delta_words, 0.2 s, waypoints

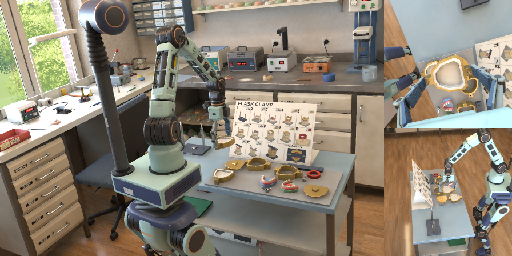R 49 731 1687, 0 100 -1, 51 1 86, 123. Base. Camera 893, -5 36 93, 99 13 0

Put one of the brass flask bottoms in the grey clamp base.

R left 28 up 19 away 53 tipaway 1 close 9
